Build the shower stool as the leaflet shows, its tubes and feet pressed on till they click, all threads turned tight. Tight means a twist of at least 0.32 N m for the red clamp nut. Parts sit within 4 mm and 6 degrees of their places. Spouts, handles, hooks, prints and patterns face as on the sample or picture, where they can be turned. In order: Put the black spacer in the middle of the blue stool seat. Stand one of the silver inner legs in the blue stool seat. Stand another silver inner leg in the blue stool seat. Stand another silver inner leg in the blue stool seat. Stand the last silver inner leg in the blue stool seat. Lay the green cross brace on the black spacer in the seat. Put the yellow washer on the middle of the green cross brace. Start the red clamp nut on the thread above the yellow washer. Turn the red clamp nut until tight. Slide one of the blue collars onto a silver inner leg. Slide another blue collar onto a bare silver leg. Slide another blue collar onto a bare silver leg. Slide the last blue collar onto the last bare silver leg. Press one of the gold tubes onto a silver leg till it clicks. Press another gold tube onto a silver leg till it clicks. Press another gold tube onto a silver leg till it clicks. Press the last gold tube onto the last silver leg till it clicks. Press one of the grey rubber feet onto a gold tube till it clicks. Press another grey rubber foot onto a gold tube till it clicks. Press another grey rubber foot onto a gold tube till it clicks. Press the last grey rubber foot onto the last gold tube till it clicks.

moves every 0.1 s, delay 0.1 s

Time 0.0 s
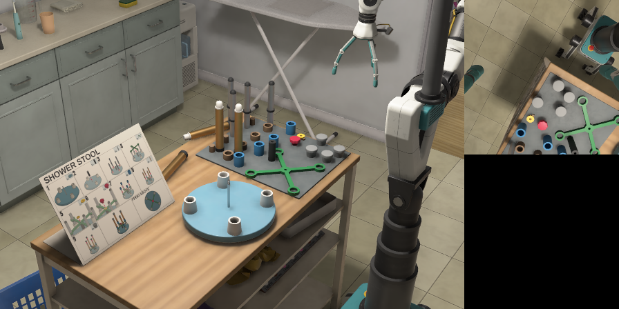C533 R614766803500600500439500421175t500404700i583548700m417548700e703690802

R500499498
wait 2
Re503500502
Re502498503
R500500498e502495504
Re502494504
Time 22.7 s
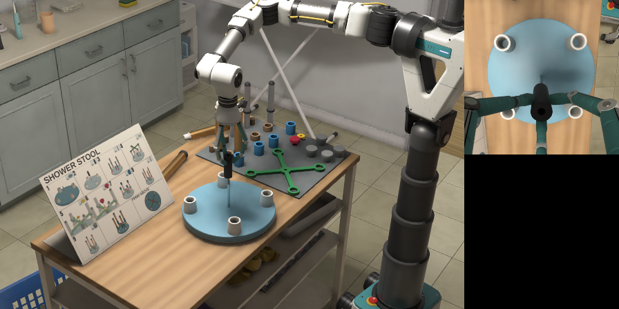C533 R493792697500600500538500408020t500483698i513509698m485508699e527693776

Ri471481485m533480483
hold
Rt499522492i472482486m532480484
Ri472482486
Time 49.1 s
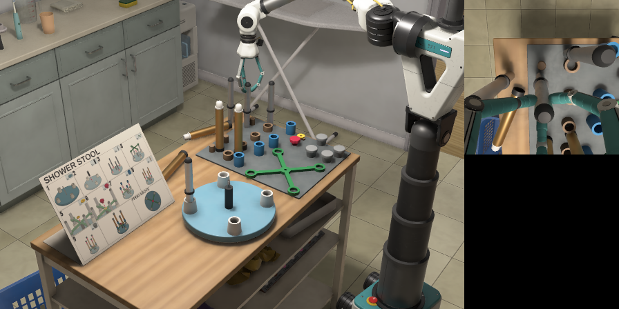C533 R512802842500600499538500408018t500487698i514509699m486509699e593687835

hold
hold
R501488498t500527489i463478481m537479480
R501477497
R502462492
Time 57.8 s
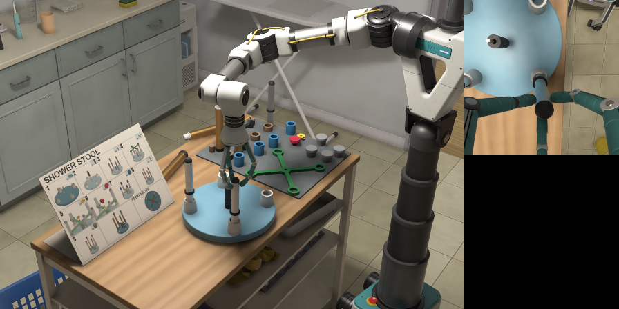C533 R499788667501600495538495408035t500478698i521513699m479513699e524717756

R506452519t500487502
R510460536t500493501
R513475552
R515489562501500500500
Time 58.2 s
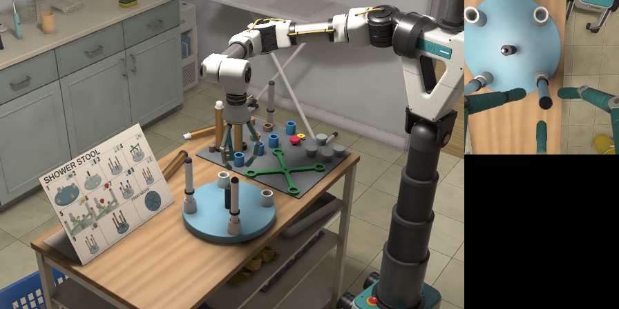C533 R501775679501600495538495408052t500467699i528516700m472516700e525711766

R516498565i501500500
R516501565
R516501565
R516501566501500500500
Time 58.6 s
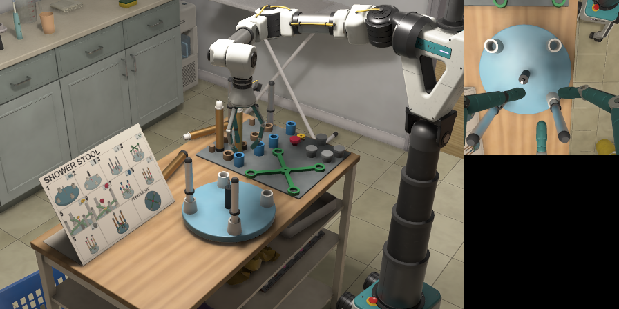C533 R505776699500600495538496408053t500467699i528516700m472516700e532707787

R517501566
R517501566
R517501565501500499500
R516501565
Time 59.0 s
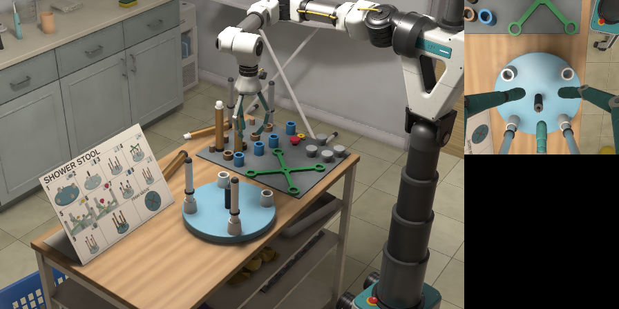C533 R510777722500600496538496408053t500467699i529516700m472516700e545698806

R516501565501500500500e548467543
R516501566501500500500e551468540
R516501566
R516501566
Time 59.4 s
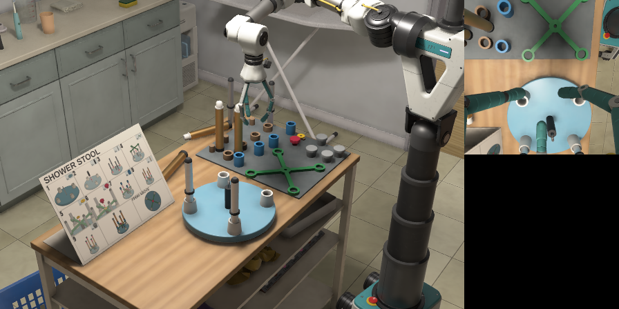C533 R515777745500600497538497408053t500467699i529516700m472516700e562686820

R516502565501500500500
R516501565
R516501565501500500500e552479519
R516501566501500500500e551482516
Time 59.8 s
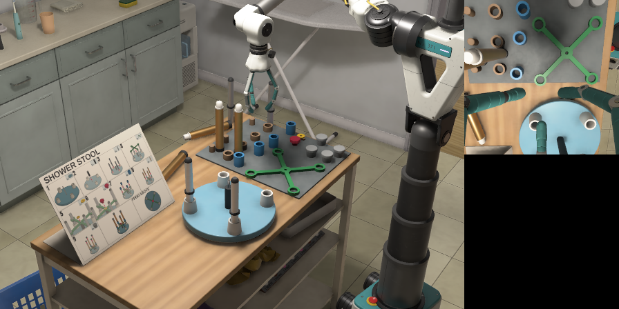C533 R520779770500600497538498408053t500467699i529516700m472516700e580676829

R516501566e548487513
R516501566501500500500e545489510
R515502565e541492508
R515502565501500500500e537495506
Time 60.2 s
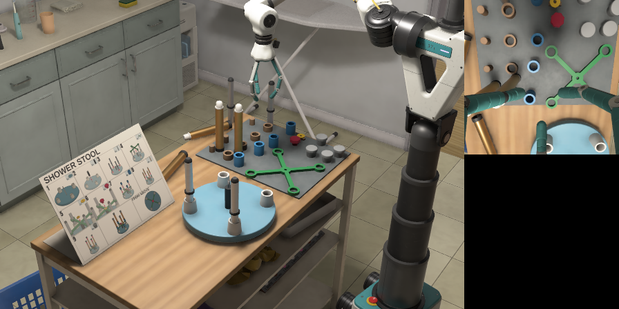C533 R525779790500600498538498408053t500467699i529516700m472516700e597672833

R515502565e535498505
R515501565e534501505
R516501565501500500500e530504504
R516501565e525505503
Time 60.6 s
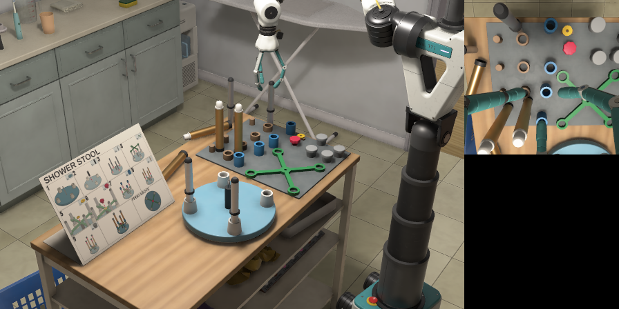C533 R530780816500600498539498408053t500467699i529516700m472516700e610671835

R515502565e522508503
R514502564502500500500e518510503
R513506559
R512511551
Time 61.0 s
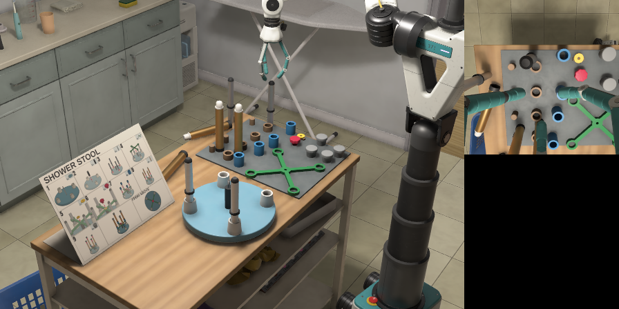C533 R534781836500600499539499408053t500467699i529516700m472516700e618673835

R509516535
R505518519
R502513506
hold
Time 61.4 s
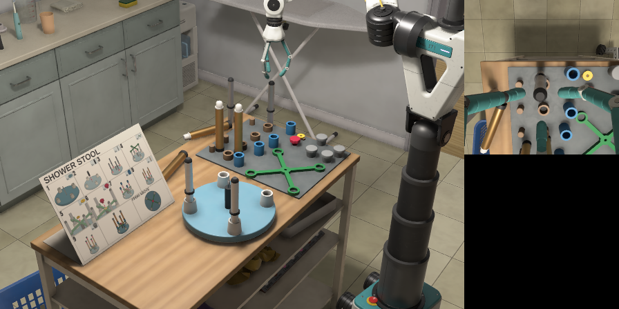C533 R536787845500600499539499408053t500467699i529516700m472516700e618677836

hold
hold
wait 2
R499499497
R498499496
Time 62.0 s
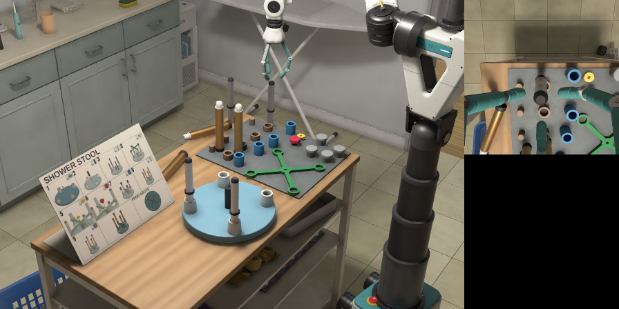C533 R536788845500600500539500408053t500467699i529516700m472516700e618677836

hold
hold
hold
hold
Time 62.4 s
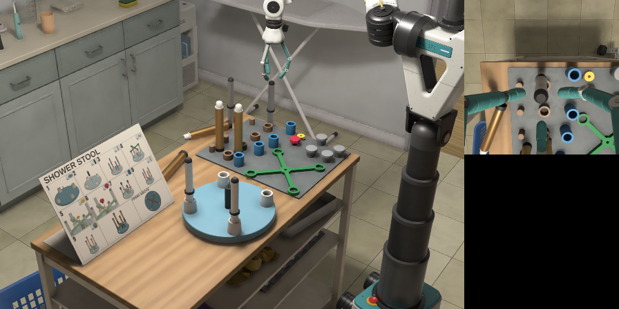C533 R536788845500600500539500408053t500467699i529516700m472516700e618677836

R499507498
R499516498500500501500
R499525498e490521504
R499528498
R500527498
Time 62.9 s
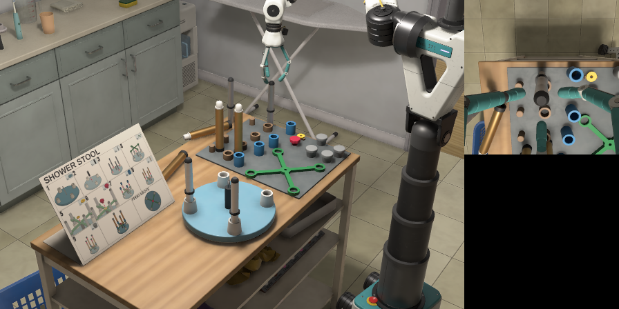C533 R536794845500600500539500408053t500467699i529516700m472516700e616681837

R501522498
R500514498
hold
hold
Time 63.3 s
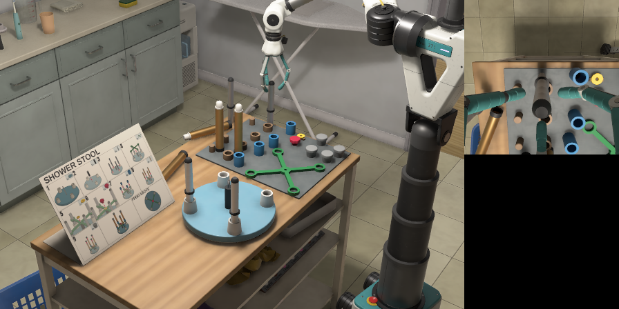C533 R535802845499600500539500408053t500467699i529516700m472516700e614684837

hold
hold
Rt500505500i495497500m505497500
Rt500511500i490494500m510494500
Rt500512500i489494500m511494500
